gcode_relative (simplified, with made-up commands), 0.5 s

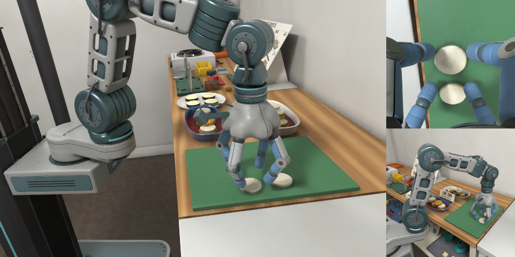R 554 -209 54, 0 0 -100, 56 83 0, 60, tips 0 -39 158, 40 0 157, 0 40 157, -40 0 157. Base. Camera 497 -712 390, -10 90 -42, 99 7 -8

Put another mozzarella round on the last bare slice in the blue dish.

G91 G1 X0.2 Y-0.2 Z-20.9 A0.0 B0.0 C0.0 S50.3
M100 (thumb) 0.0 4.0 0.0
M100 (index) -4.3 0.0 0.2
M100 (middle) 0.0 -5.3 0.0
M100 (ring) 5.2 0.0 0.1
